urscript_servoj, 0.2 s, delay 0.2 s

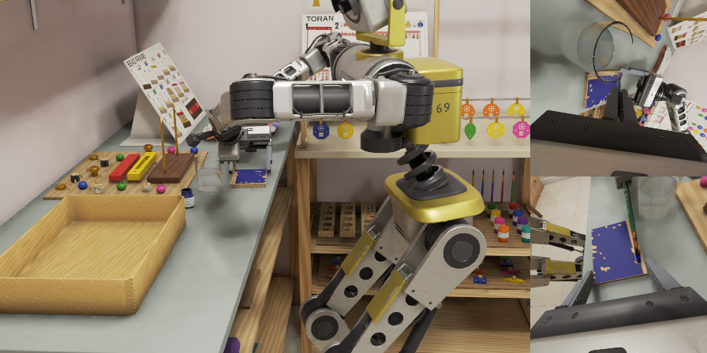R joints 84 99 -113 115 -47 52 -92, 300 -301 17, 13 73 -67, 98 -18 0, 89. L joints 95 6 -109 95 -63 23 60, 354 -201 90, -12 -77 -63, -11 -62 78, 5. Torso joints 318. Base. Camera 506 1539 591, -13 -94 -31, -99 14 -4
servoj([1.4747, 1.7197, -1.9670, 2.0112, -0.8170, 0.9027, -1.6007]) # right
rq_move(49) # right
servoj([1.6569, 0.0971, -1.8959, 1.6495, -1.0914, 0.3956, 1.0462]) # left
rq_move(243) # left
set_torso([0.318])
set_base([0.000, 0.000, 0.0000])

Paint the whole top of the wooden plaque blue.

servoj([1.4749, 1.7215, -1.9668, 2.0115, -0.8173, 0.9025, -1.6010]) # right
rq_move(72) # right
servoj([1.6672, 0.1561, -1.9015, 1.6918, -1.0882, 0.4211, 1.0286]) # left
rq_move(255) # left
set_base([0.000, 0.000, 0.0003])
